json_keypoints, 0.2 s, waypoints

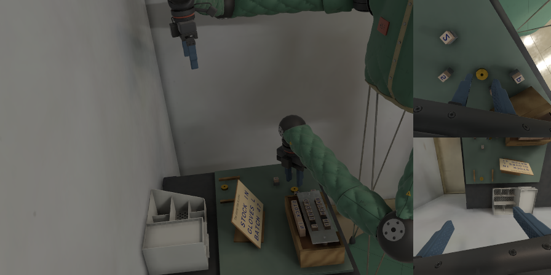R 746 -132 528, 0 0 -100, 0 100 0, 110. L 470 -18 62, 0 0 -100, -46 89 0, 36. Camera 904 1076 961, -12 -85 -51, -97 21 -13
{"right": {"points": [745.8, -131.8, 647.7, 745.6, -196.9, 527.8, 745.6, -66.9, 527.7]}, "left": {"points": [470.4, -18.0, 181.9, 457.1, 7.2, 62.1, 483.0, -42.7, 61.8]}}

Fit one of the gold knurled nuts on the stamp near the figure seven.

{"right": {"points": [745.7, -131.7, 647.8, 745.5, -196.8, 527.8, 745.5, -66.8, 527.7]}, "left": {"points": [470.4, -18.4, 167.8, 457.0, 6.8, 47.9, 483.0, -43.1, 47.7]}}
